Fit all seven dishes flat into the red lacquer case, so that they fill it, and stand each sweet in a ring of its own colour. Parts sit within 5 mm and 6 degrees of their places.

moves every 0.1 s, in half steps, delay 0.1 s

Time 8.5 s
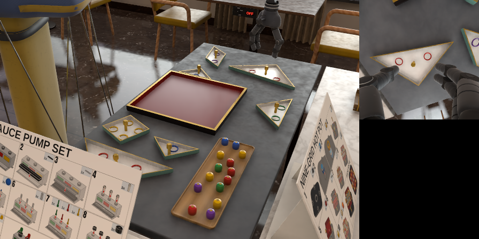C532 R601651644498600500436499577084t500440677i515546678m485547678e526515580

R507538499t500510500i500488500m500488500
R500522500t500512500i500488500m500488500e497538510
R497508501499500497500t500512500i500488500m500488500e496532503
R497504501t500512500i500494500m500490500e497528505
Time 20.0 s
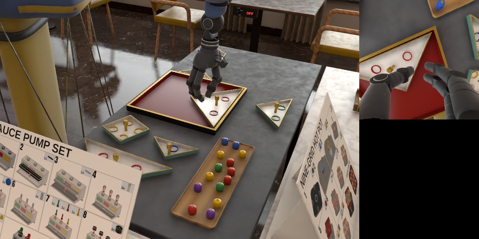C532 R523657545495600496418493443023t500477677i515522678m485522678e483517472

R415498409501558498500e387504413
R415496409501556498500
R415496409501556498500
R414498408501558498500
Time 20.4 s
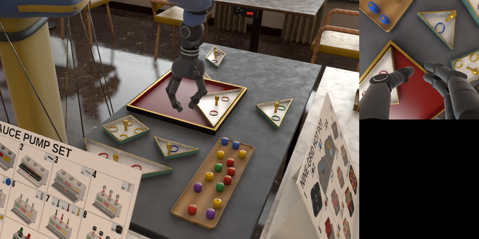C532 R506657526496600499402496482023t500477677i515522678m485522678e459518453

R418498408499558497500
R417498410498556499500
R417498410498556499500
R415496409498558499500
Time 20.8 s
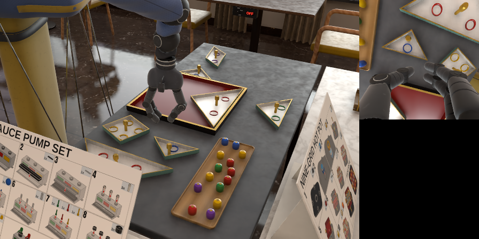C532 R488657506497600501403497524023t500477677i515522678m485522678e429520439

R415496409499558497500
R417496410497556496500
R417498410496554498500
R423502415498544499500e366510501
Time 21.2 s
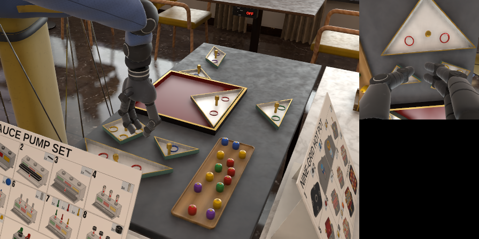C532 R471657487500600501421500561023t500477677i515522678m485522678e395522432

R432508426498530499500e384514505
R449516446498516499500e423510507
R466520465
R484516483
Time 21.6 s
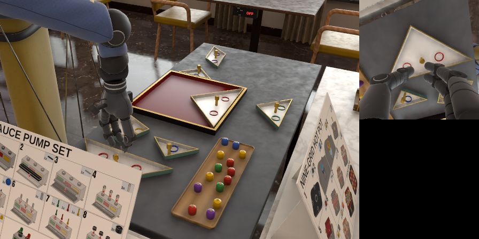C532 R459660473501600500434500576023t500477677i515522678m485522678e372524433

R493508496
R499502502
R499500502
hold
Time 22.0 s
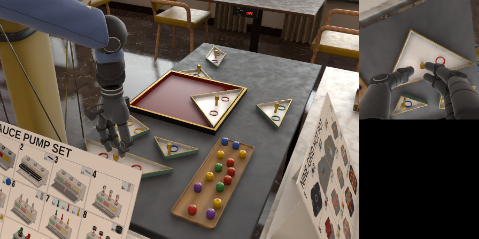C532 R457662471500600500434500575023t500477677i515522678m485522678e370524433

hold
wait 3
R503496504
hold
hold
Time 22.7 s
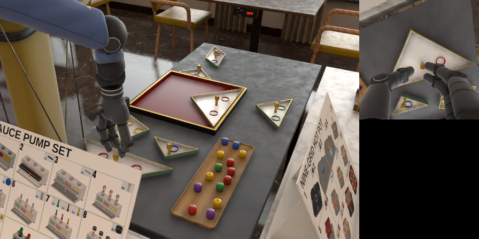C532 R457662471501600500434500575023t500477677i515522678m485522678e370524433

hold
R493500505
R491504509t500505500i500496500m500496500
R491510509t500506500i500495500m500495500
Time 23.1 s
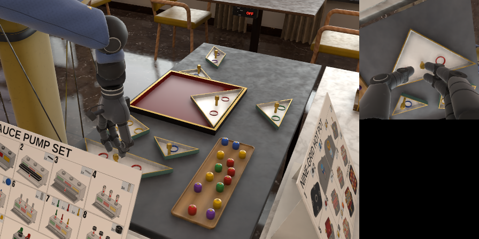C532 R457662472500600500434500575023t500477677i515522678m485522678e370524433

R493514505t500506500i500495500m500495500
R494520504t500506500i500495500m500495500
R496524503t500506500i500495500m500495500
R497520501t500506500i500495500m500495500
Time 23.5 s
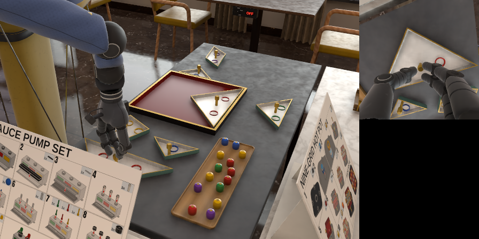C532 R456667473500600500434500575009t500485677i515516678m485516678e372524433

R499514502t500503500i500495500m500495500
R498510504t500501500i500499500m500494500
R497506505t500501499i500500499m500494500e513494497
R498502504t500507497i500495498m500497498
